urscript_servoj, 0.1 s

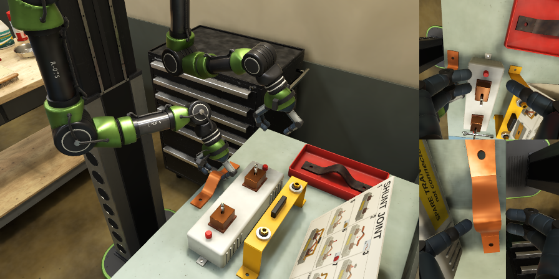R joints -62 -10 97 -36 -70 -111, 293 56 901, -2 0 -100, -100 -1 2, 47, tips 0 -33 129, 12 31 131, -12 32 131. L joints -7 -14 126 -9 -73 -168, 429 192 1058, 0 0 -100, 100 9 0, 48, tips 0 33 130, 12 -32 131, -12 -32 131. Torso joints 816. Base. Camera 755 -584 1683, -47 63 -62, 81 58 -2
servoj([-1.0822, -0.1743, 1.6912, -0.6257, -1.2227, -1.9346]) # right
rq_move(159) # right
set_thumb([0.000, -0.033, 0.129]) # right
set_index([0.012, 0.031, 0.131]) # right
set_middle([-0.012, 0.032, 0.131]) # right
servoj([-0.1285, -0.2403, 2.2042, -0.1486, -1.2759, -2.9270]) # left
rq_move(158) # left
set_thumb([0.000, 0.033, 0.130]) # left
set_index([0.012, -0.032, 0.131]) # left
set_middle([-0.012, -0.032, 0.131]) # left
set_torso([0.816])
set_base([0.000, 0.000, 0.0000])

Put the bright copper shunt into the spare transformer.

servoj([-1.0817, -0.1714, 1.6761, -0.6263, -1.2115, -1.9275]) # right
rq_move(158) # right
set_index([0.012, 0.032, 0.131]) # right
rq_move(157) # left
